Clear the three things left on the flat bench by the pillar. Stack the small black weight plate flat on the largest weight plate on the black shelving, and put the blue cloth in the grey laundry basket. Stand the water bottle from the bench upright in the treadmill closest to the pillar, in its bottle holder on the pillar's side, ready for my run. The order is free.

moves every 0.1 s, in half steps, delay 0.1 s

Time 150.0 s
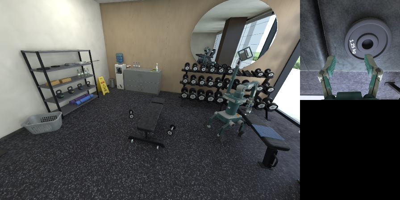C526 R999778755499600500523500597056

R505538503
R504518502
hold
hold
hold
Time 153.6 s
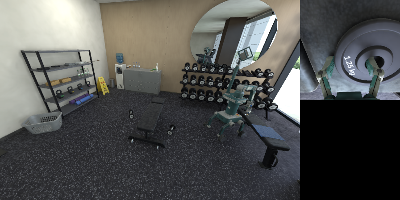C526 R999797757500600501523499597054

R499500498500500500490
R499500498500500500460
R499500498500500500490
R499500498498500501490
R499500498498500501490
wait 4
R499494498
R499486498
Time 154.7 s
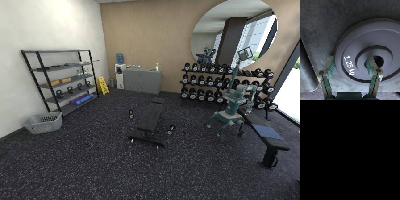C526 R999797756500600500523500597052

R500480497
R503472500
R503462503
R501456502
R501450502
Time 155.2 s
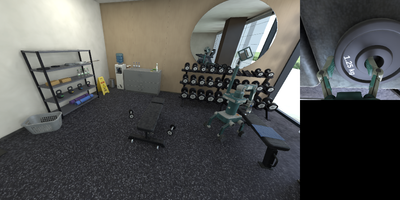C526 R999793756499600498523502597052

R500458500
R500472500
hold
hold
R500490500506500498500
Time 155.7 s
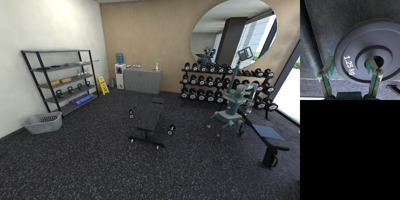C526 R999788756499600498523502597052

hold
hold
R497474497504496499500
R494454492504490499500
R493430488504482499500
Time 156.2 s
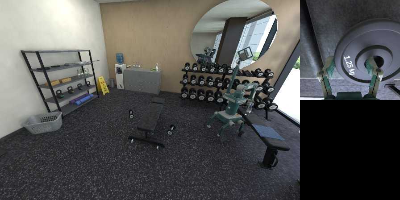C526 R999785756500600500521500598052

R488414486503476500500
R486398483503472500500
R483388480503470500500
R483384480503468500500
R482384481503468500500
